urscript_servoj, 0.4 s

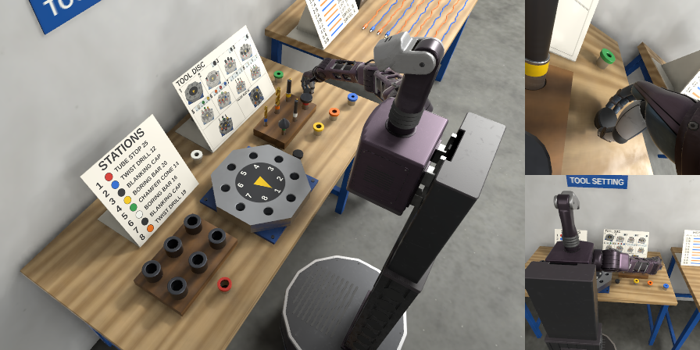R joints 44 53 -60 41 59 -31 32, 525 -535 809, 0 0 -100, 83 -56 0, 32, tips 13 14 104, 21 58 105, 5 59 105, -8 34 53, -18 33 48. Torso joints 732. Base. Camera -43 730 1997, 32 -52 -79, -84 -54 1
servoj([0.7625, 0.9283, -1.0461, 0.7180, 1.0259, -0.5337, 0.5508])
rq_move(153)
set_thumb([0.013, 0.014, 0.104])
set_index([0.021, 0.058, 0.105])
set_middle([0.005, 0.059, 0.105])
set_ring([-0.008, 0.034, 0.053])
set_little([-0.018, 0.033, 0.048])
set_torso([0.732])
set_base([0.000, 0.000, 0.0000])

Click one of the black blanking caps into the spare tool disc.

servoj([0.8173, 1.0700, -1.0988, 0.9554, 0.9857, -0.6506, 0.6878])
rq_move(199)
set_thumb([0.016, 0.047, 0.094])
set_index([0.017, 0.041, 0.100])
set_middle([0.004, 0.041, 0.099])
set_ring([-0.008, 0.034, 0.051])
set_little([-0.017, 0.033, 0.046])
set_base([0.000, 0.000, -0.0002])
